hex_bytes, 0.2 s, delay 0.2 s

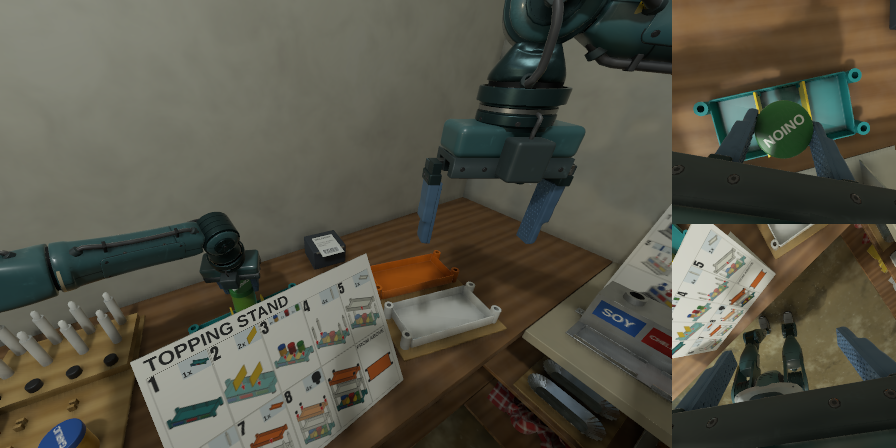R 165 167 263, 0 100 0, 100 0 -1, 110. L -225 453 465, -6 94 33, 99 2 15, 55. Base. Camera 1430, 0 51 86, 100 0 0

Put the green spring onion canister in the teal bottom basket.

80080080080080080000087E96589E7BF7EE8A5950800800800
